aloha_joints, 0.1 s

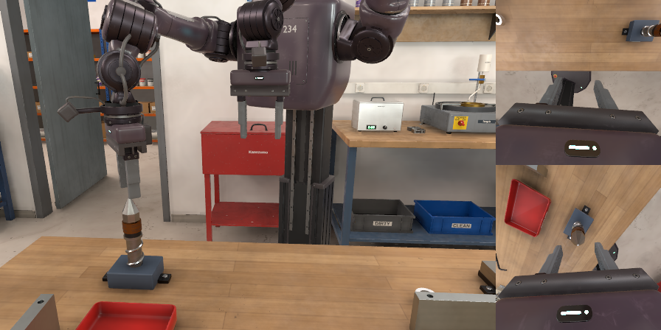R joints 103 12 -113 67 -76 19 173, 580 -85 198, 0 0 -100, -48 -88 0, 58. L joints 146 19 -133 123 -46 34 -151, 390 89 286, 0 1 -100, 37 -93 -1, 57. Torso joints 860. Base. Camera 1011 429 419, -83 -49 -27, -51 86 0
[2.557, 0.334, -2.328, 2.151, -0.797, 0.594, -2.641, 0.52, 1.792, 0.218, -1.966, 1.175, -1.334, 0.326, 3.023, 0.53, 0.860, 0.000, 0.000, 0.000]

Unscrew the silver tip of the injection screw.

[2.555, 0.333, -2.329, 2.150, -0.797, 0.593, -2.642, 0.52, 1.744, 0.223, -1.914, 1.147, -1.364, 0.274, 3.028, 0.44, 0.860, 0.000, 0.000, 0.000]
